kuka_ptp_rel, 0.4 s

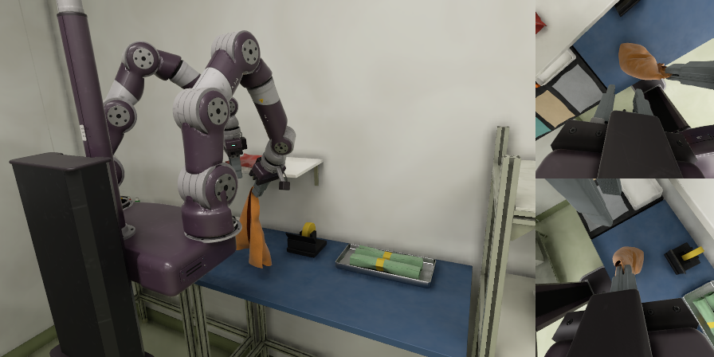R joints 9 2 31 119 67 41 -137, 384 -103 1140, 21 57 -79, 95 -33 2, 2. L joints -31 23 -4 110 -4 46 -11, 409 -7 1186, 10 0 -99, -70 -71 -7, 35. Torso joints 843. Base. Camera -502 -695 1480, 82 51 -27, 51 -86 -6

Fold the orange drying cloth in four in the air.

R: PTP_REL {A1 -4.30, A2 0.18, A3 -8.95, A4 0.30, A5 -21.70, A6 -2.12, A7 18.24}
R: GRIP(0.0)
L: PTP_REL {A1 1.45, A2 -1.73, A3 0.15, A4 1.61, A5 0.31, A6 -0.93, A7 -3.91}
L: GRIP(50.7)
